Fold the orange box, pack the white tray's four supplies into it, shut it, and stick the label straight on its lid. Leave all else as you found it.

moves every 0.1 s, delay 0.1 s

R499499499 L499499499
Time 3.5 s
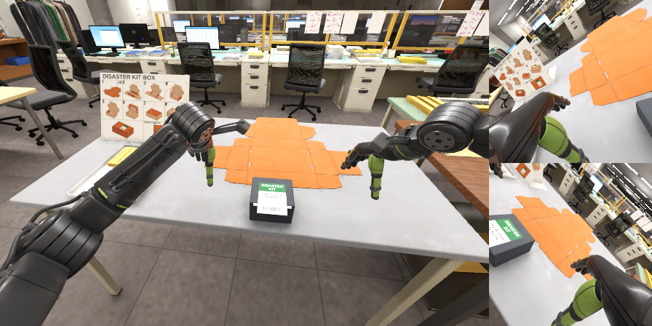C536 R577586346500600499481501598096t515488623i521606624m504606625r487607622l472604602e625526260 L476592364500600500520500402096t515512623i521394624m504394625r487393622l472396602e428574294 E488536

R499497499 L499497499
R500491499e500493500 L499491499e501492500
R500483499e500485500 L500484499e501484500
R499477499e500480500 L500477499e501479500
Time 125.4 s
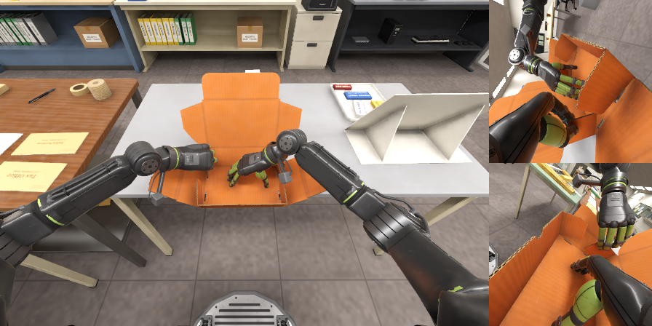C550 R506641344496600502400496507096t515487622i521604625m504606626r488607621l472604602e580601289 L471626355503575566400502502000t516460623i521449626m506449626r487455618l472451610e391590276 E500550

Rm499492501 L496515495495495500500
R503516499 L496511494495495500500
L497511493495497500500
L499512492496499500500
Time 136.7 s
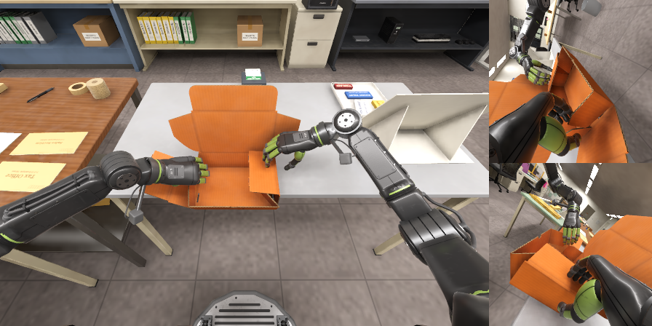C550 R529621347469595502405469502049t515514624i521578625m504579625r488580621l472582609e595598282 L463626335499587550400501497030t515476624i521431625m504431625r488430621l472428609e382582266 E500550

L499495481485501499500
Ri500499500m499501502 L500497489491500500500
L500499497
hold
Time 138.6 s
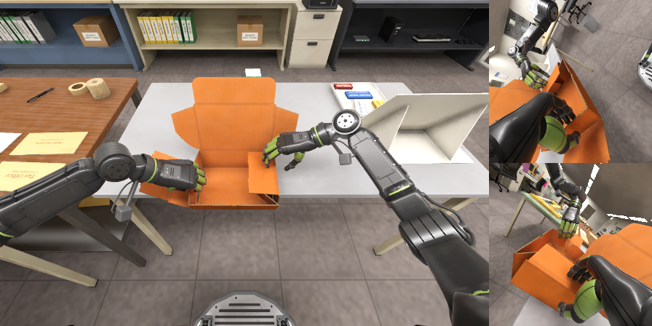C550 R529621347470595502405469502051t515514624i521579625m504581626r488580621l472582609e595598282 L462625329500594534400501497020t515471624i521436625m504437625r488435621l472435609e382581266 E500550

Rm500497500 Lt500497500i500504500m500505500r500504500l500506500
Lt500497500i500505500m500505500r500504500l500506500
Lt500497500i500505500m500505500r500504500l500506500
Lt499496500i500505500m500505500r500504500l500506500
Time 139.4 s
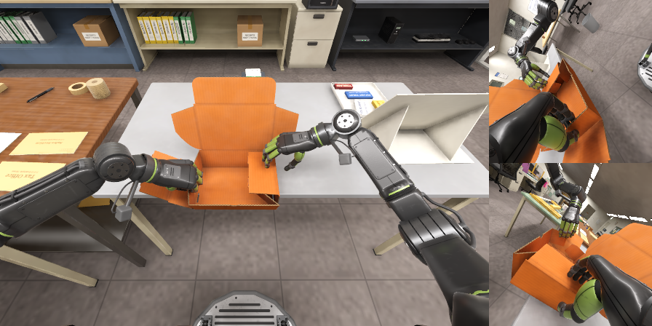C550 R529621347470595502405470502051t515514624i521579625m504581625r488580621l472582609e595598282 L462625329500594534400501497005t515468624i521447626m504449625r488446621l472446609e382581266 E500550

Lt500495500i500502500m500501500
Lt500497499i500502499m500501500r500505500l500504500
Rm500496501 L501500500t502484494i499512495m500505498
L502500501t504469485i498519490m501508495l501504500
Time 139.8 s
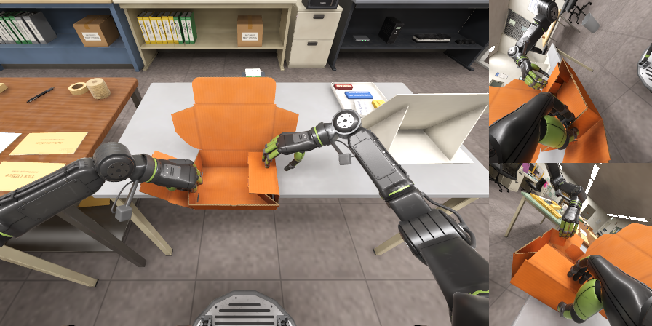C550 R529621347470595502405470502050t515514624i521579625m504580625r488580621l472582609e595598282 L463625329500594534400501497000t515463623i521449625m504450625r488452622l472449610e382581266 E500550

Rm500495501 L503500501t505464480i498522488m501510494r501505497
L503500501t505465481i498521489m501509495r501506497
Li498522489m501510495
Rm499495500 L503500501i498521489
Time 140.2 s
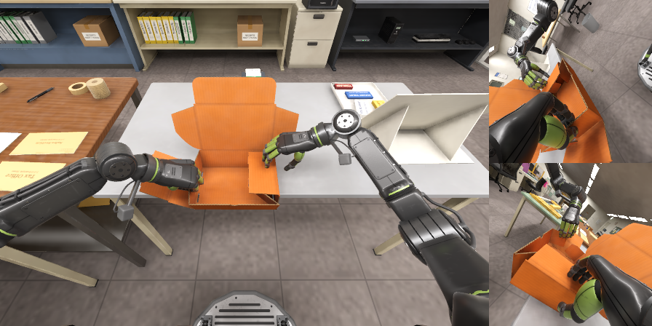C550 R529621347470595502405470502050t515514624i521579625m504580625r488580621l472582609e595598282 L463625329500594534400501497000t515462623i520450625m506450624r488452622l473451610e383581267 E500550

L504500501
L503500501
L502500501
hold
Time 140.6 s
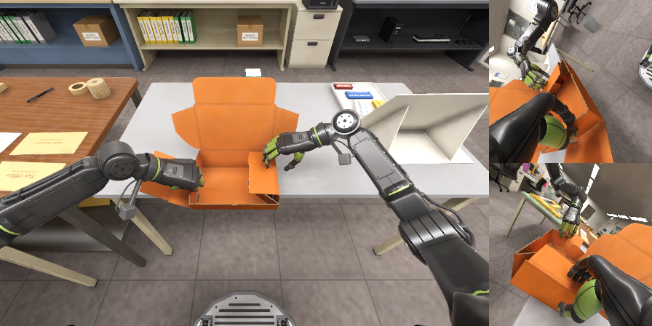C550 R529622346470595502405470502050t515514624i521579625m504579625r488580621l472582609e595598282 L464625330500594534400501497000t515462623i521451625m508451624r487451622l473451610e383582268 E500550

Lt505464480i498519490m497510494r501507496
Rm500496501
hold
L502502503
L502505506t506464480m497510494r503508496
Rm500496500 L503506508
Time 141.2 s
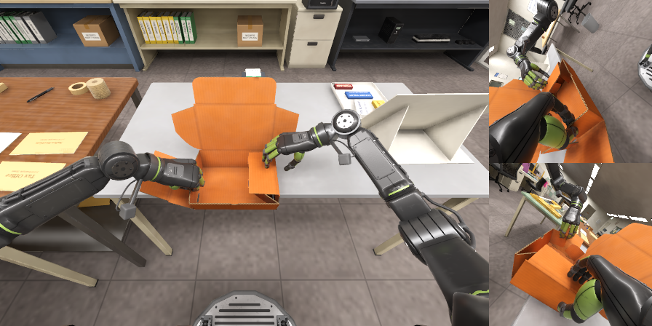C550 R529622347470595502405470502050t515514624i521579625m504580625r488580621l472582609e595598282 L464625330500594534400501497000t515462623i520451624m508451624r487451622l473451610e384582268 E500550

L503507507
L502508507
L501509506
L501510506m497512493r500507496
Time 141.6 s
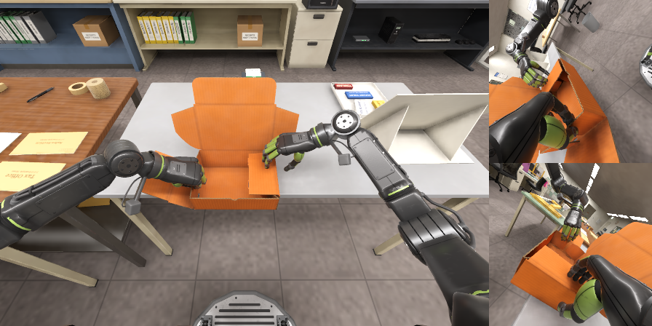C550 R529622346470595502405470502050t515514624i521579625m504580625r488580621l472582609e595598282 L465628334500594534400501497000t515462623i520451624m508450624r489453621l473451610e386584270 E500550

Rm500496500 L501510505
L500508503
Rm501496500 Lt506463480i499519490m500510495r501504498
hold
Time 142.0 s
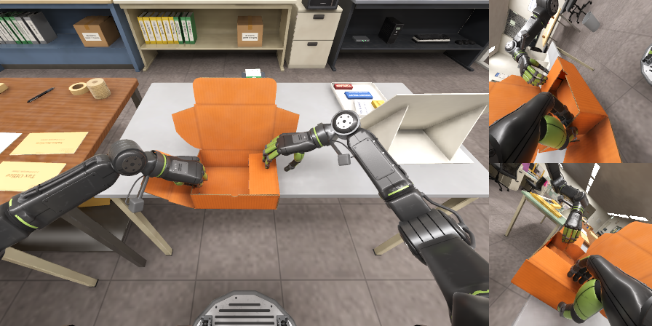C550 R529622347470596502405470502050t515514624i521579625m503579625r488580621l472582609e595598282 L465629335501594535400501498000t514463623i520451624m505450625r487453621l473451610e386584271 E500550

hold
hold
R496507497499501496500t500505500i500495500m500494500r500495500l500494500
R490509495498502494500m500495500
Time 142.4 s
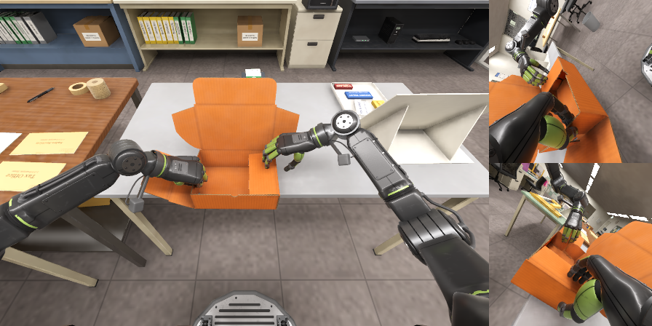C550 R529622347471596502404471503049t515514624i521579625m504579625r488580621l472582609e594598282 L465629335501594535400502498000t515462623i520451624m507450625r488453621l473451610e386584271 E500550

R489511495498501492500i500495500m500496501r500495500l500494500
R492513496499501491500t500504500i500495500m501497501r500495500l500494500
R496516497499501490500i500495500m501502501r500495500l500494500
R501517499499500489500t500503500i500498500r500495500l500494500
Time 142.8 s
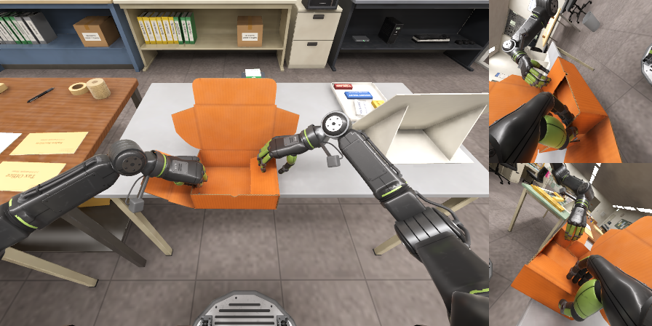C550 R524626345481598502402481505037t515520624i521572626m504573625r488572622l472573609e593598284 L465629335501594535400502497000t515462623i520451624m507450625r488453621l473451610e386584271 E500550

R503518500499500490500t500504500i500501500r500495500l500495500
R504518501499500493500r499500500l500495500
R506517501499500496500t500504500r500501500l500495500
R507517501500500497500t500504500l500495500
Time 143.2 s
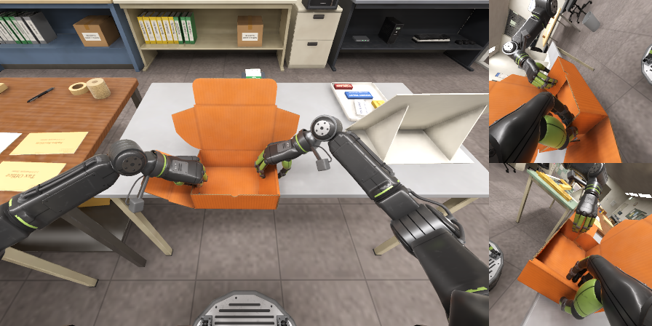C550 R525632345492600501400492505035t515524624i521573626m504575625r487571622l472566609e592598284 L465629335501594535400502497000t515462623i520451624m507450625r488453621l473451610e386584271 E500550

R507515500l501500500
R506513500501501498500t499503500
R506511500503501498500t499503500
R504508500503501499500t500503500
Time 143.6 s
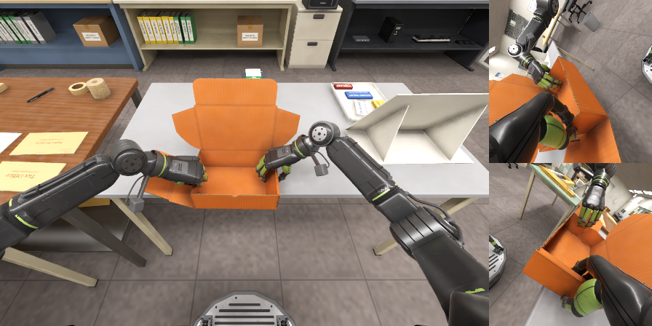C550 R527637345495600503400495505031t515528624i521573626m504576625r488571622l473567609e592599283 L465629335501594535400502497000t515462623i520451624m507450625r488453621l473451610e386584271 E500550

R503504500502500499500t500503500l500499500
R502502501t500503500l500499500
hold
Rt500498500i500499500l500503500
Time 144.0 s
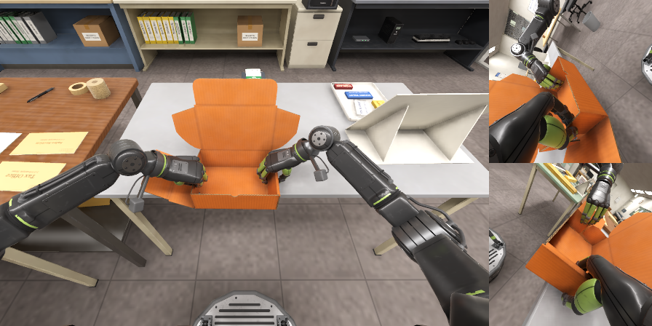C550 R527639345496600506400496504027t515532624i521573626m504576625r488571622l473568609e592600282 L465629336501594535400502497000t515462623i520451624m507450625r488453621l473451610e386584271 E500550

Rt501507498i500493499m500497500r500499500
Rt502522492i500486497m500493499r500497499
Rt504534484i499480494m500490497r500495499l500498500
Rt504532483i499480493m500491497r500495499
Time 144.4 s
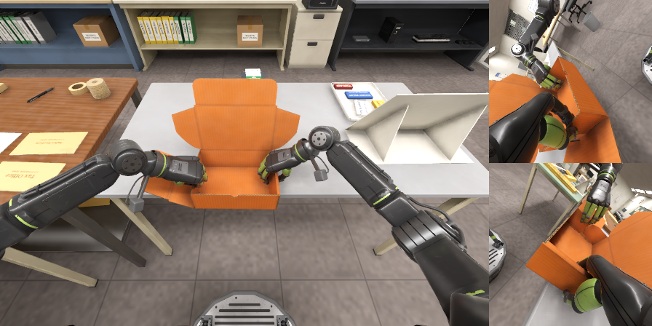C550 R528639345497600506400496505014t515539622i521568625m504570624r487569621l473570609e592600282 L465629335501594535400502497000t515462623i520451624m507450625r488452621l473451610e386584271 E500550

Rt505531483i499479493m500492498r500495499
Rt505529484r501495499l500498500
Rt505525486i500482494m500495499
Rt505526486l500498500
Rt505527485i500482493m500495498r500497500l500498500
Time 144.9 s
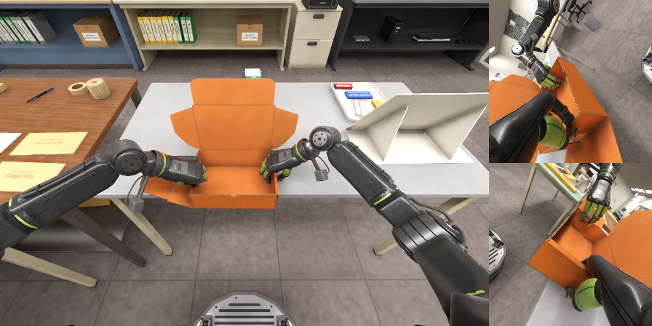C550 R528639345497600505400496505004t515545621i521563624m504564623r488565621l473566609e592600282 L465629336500594535400501497000t514463623i520452624m507450625r487452621l473451610e386584271 E500550

Rt505528484i499481493m500494498
Rl500498500
Rr500496499
hold
Lt505468484i499516492m498509495r501504498
Rr500496499l500498499 L499506500t502486495i500507497m499504498r500502499
L500504500t500501500i500499500m501500500r500499500l500499500
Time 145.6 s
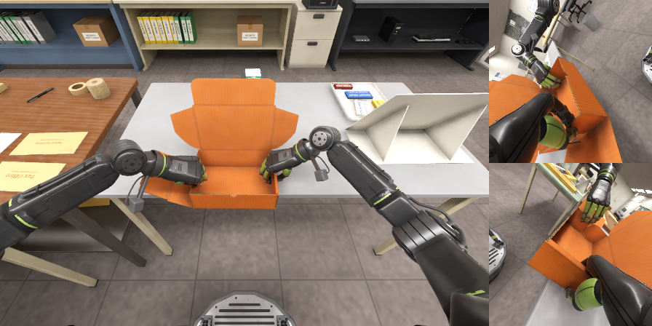C550 R528639345497600505400497505004t515544621i520562624m504564623r488564621l473565609e592600282 L465629335500594535400501497000t514463623i521452624m504450625r487452621l473451610e386584271 E500550

L500501500t500503500i500497500m502497500r500497500l500497500
L499497499t500504500i500495500m501495500r500495500l500495500
L495478500499499499500t501512500i500479502m501480502r499477502l499477501e494488501
L489456501497497497500t501523500i500474501m500474500r500470500l499471500
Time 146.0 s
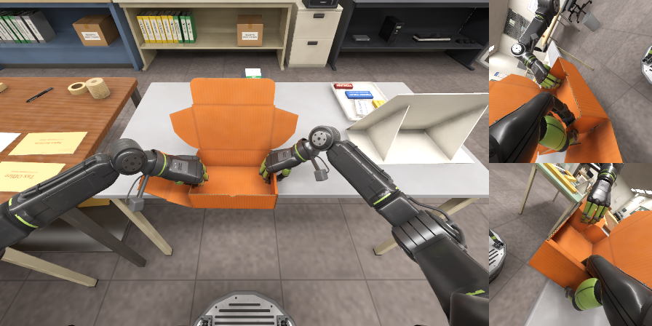C550 R527639344496600505400496504003t515545621i520563624m504564623r488564621l473565609e592600281 L464625335500594534400502497013t514470624i521443625m507441626r487443622l472442610e385582270 E500550

L472457504491493493500t501516500i500479500m498480499r501480500
Rt504527485m500494497r500496499 L453472509484488489500t500508500i500489499m498490499r501489499l501488499
L441486512482487486500m498497500r500497500l501496499
L437494511484488484500i500498500
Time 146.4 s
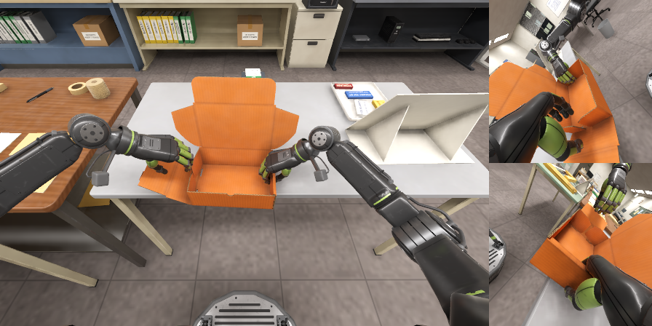C550 R527639344496600505400496504003t516545621i520563625m504564623r487563621l473564609e592600281 L447612339511598516403514480050t515486624i521422625m505421625r488420622l472418610e379575266 E500550

L437502508492489482500
L439510506500491480500
L444522505505493480500
L452532506507494481500
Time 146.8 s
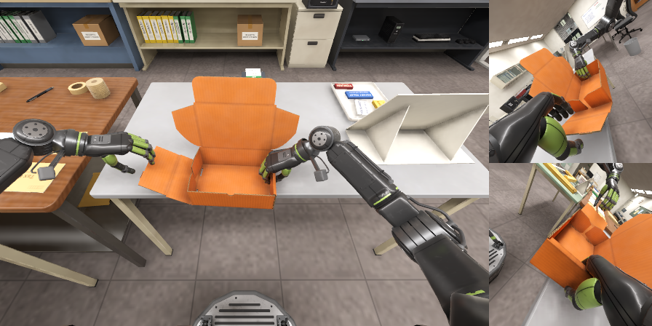C550 R528639344496600505400496504003t516545621i520563625m504564623r487563621l473564609e593600281 L421617342537592515415540467050t515486624i521421625m504421625r487420622l473418609e377577257 E500550

L475538507506497485500e514527506
L501539507504499491500e517526513
L521522505502501496500
L531502501500503500500
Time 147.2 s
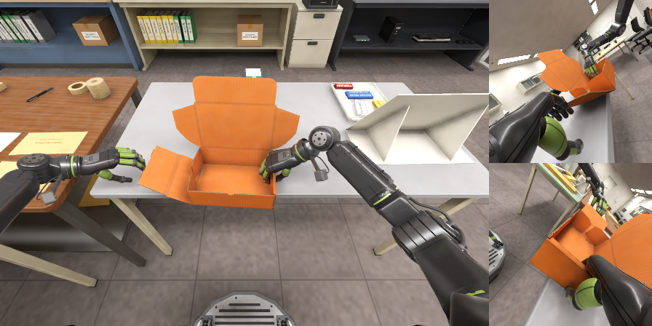C550 R528639344496600505400496504003t516545621i520563625m504564623r487563621l473564609e593600281 L418631345551583521423556468050t515486624i521421625m504421625r487420622l473418609e383587259 E500550

Rt504526485m501493497r501495498 L534490500500506501500
L533487500500508501500
L532485502500512501500
L531483504500516501500
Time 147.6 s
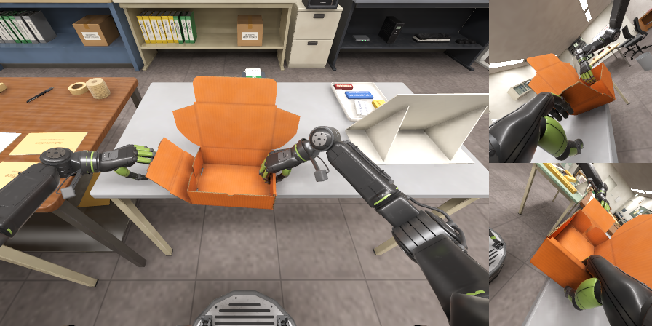C550 R528639344496600505400496505003t516545621i520563625m505563623r488563621l473564608e593600281 L432626346553584515419555477050t515486624i521421625m504421625r487420622l473418609e385588264 E500550

L530481505500517500500m500499500
L529481504500516500500e516495530
L531483502500511500500
L532487500500506501500
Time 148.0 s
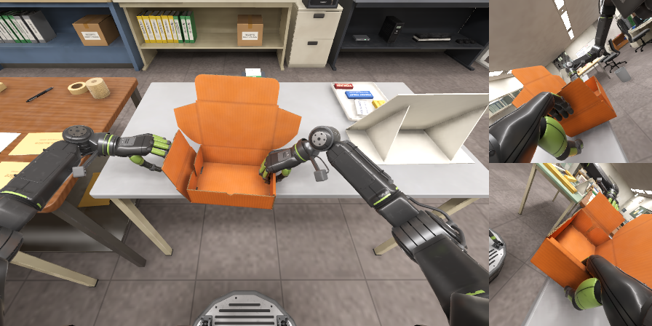C550 R527639344496600505400496504003t516545621i520563625m505563623r488562621l473563608e593600281 L443619347555584503416555495050t515486624i521421625m504421625r487420622l473418609e390587273 E500550

Rt503526486r500497499 L531489499500503501500
L528490499
L525495499501501501500m499499500
Rt503528485i500479492m500493497 L525501499501500503500
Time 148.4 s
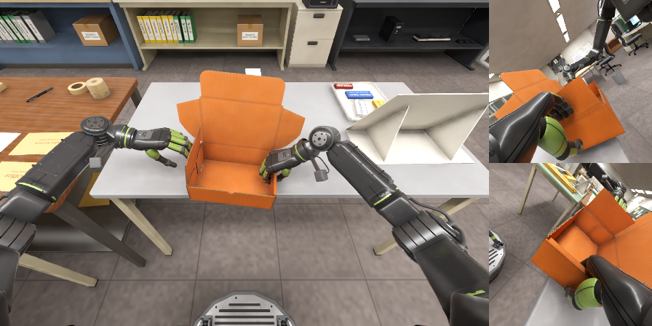C550 R528639344496600505400496505004t516544622i520562624m505563623r488562620l473563608e593600281 L457616347553585501415553498049t515486624i521424625m504421625r487420622l473418609e394587278 E500550

L525507499500500508500
L524513498499500512500i500493501e506496510
Ri499481493 L519516499499500515500i501492501e504491511
L513516499500500517500i501492501m501500500e505492511
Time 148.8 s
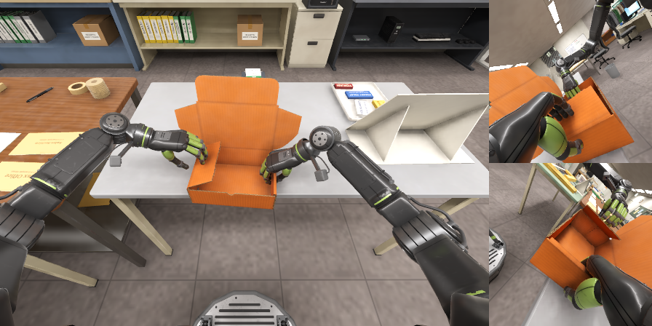C550 R528639344497600505400496505003t516544622i522562625m505562623r488562620l473563608e593600281 L465621347539592500408539498050t515486624i521422625m503420625r487420622l473418609e396585282 E500550

L507510499500499513500
L502504499i500501500
Li499503500
Lm500498501
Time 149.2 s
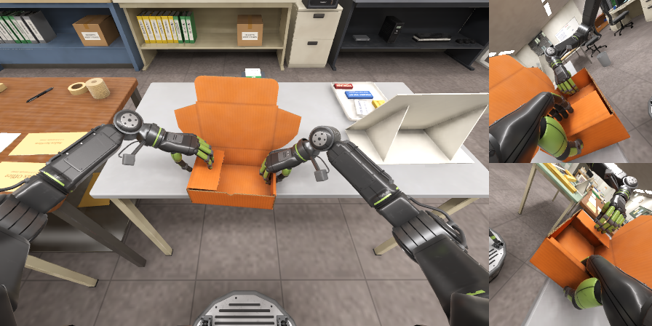C550 R528639344497600505400496505003t517544622i523562625m505562623r488562620l473563608e593600281 L467623347529596501404529498051t515486624i521419625m504421625r487420622l473418609e397584283 E500550

hold
hold
Lm500499501
hold
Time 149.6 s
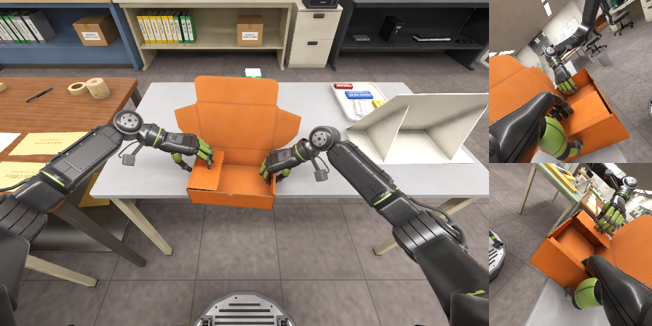C550 R528639344496600505400496505003t517544622i523562625m505562623r488562620l473563608e593600281 L467624347529596501404529497051t515486624i521420626m504421625r487420622l473418609e397584283 E500550

L500501502500502502500t500495501i500505500m500504501r500505500l500506500
L500504508500506506500t500495500m500505500
L500507511500506509500t500495500i500505500m500505500r500505500l500506500
Rt501527485i497479491m500493497r500497499 L501511509500504510500t500501500i500506500m500506500r500505500l500505500
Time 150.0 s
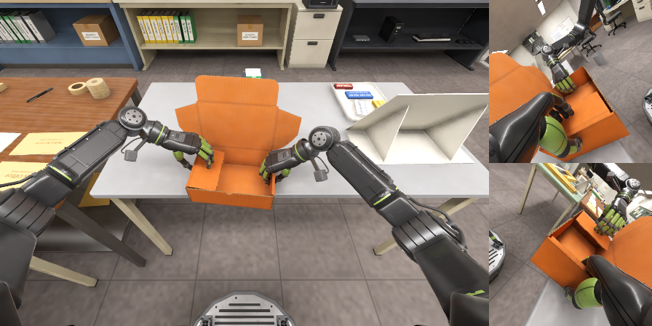C550 R527639344496600505400496505003t517545622i523563625m505562623r488562620l473563608e592600281 L467625350522598499402522504043t515482624i521425626m504423626r487425622l473424609e401583288 E500550

L500513504501502510500i500506500m500501500r500505500l500506500
L498515501501501510500t500501500i500503500r500505500l500505500
Rt502528485i500477491m500492497 L496517500500500509500t501492499i500503499m500502499l500502500
L496517499500499506500r500501500
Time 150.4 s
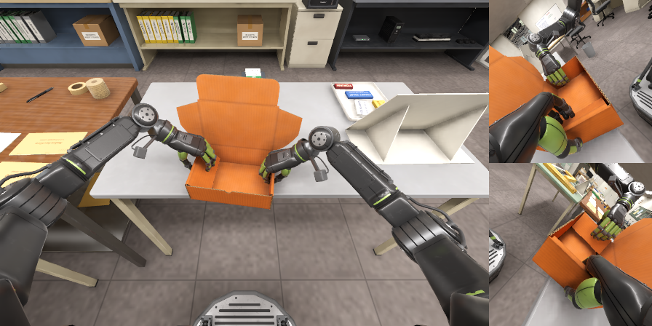C550 R527639344496600505400496505003t516545622i519563625m504562623r488561620l473563608e592600281 L466631352508600499401508506039t515481624i521430625m504425625r487430622l473430609e404582291 E500550

L495516499501499503500t501492499i500503499r500501500l500501500
L495514499501500502500t500495499i500503500m500503500l500502500
L496512499502500501500t500496500i500503500
L498508499504500501500t500496500i500504500m500503500l500502500
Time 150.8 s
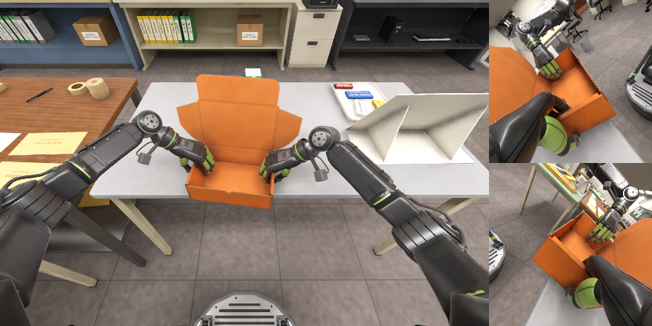C550 R527639344496600505400496504003t516545622i519563625m504563623r487561620l473563608e592600281 L464638352505600501400505506027t516473623i521432625m505429625r487430622l473432609e405584290 E500550

L497505499504500501500t500495499i500506499m500503500l500501500
Lt500494499i500507499m500504500r500502499
Rt501527485i501476490m500491495 Lt500493498i500508498
L497502500500499501500t500492498i500509498m500504499
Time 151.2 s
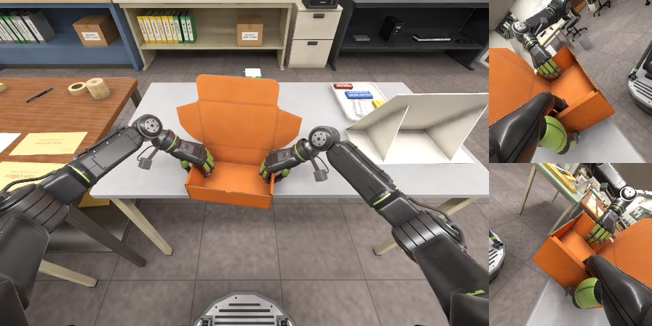C550 R527639344496600505400496505003t516545622i522563626m504563623r488561620l473563608e592600281 L464638352505600505400505507024t516470623i521432625m505431625r487430621l472432609e404585289 E500550

Lt500491498m500504499l500501500
Rt498528485i494478491m501492497 Lt501490498i499509498
Lt501489497i499510498m500505499
Lt501488497
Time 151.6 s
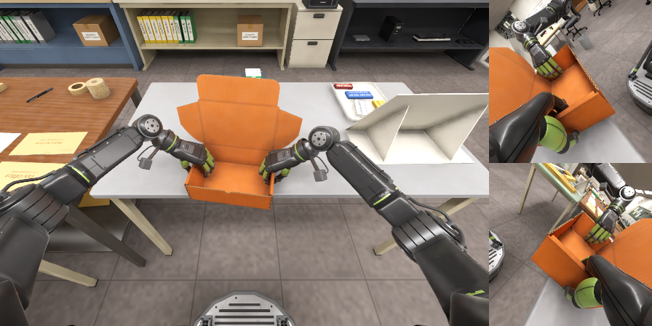C550 R527639344496600506400496505003t516545622i520563626m504562623r487561620l473563608e592600281 L464638352505600505400504506022t516469623i521433625m505431625r487430621l472432609e404584289 E500550

Rt500527485i500476490m500491496 Lt501488496i500511497
Lt501486496i500512497r500502500l500502500
Lt501486495m500506498
Lt501485495i499513497r500503500
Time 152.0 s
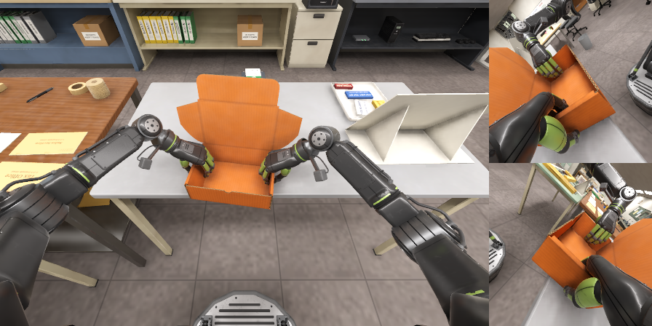C550 R527639345496600506400496505003t517545623i524563626m504562623r488561620l473563608e592600281 L464638352505600505400504506021t516469623i521434625m505432625r487431621l472433609e404584289 E500550

Lt502483494
hold
Lt502482493i499514496m500506498r501504499l500502500
Lt502481493
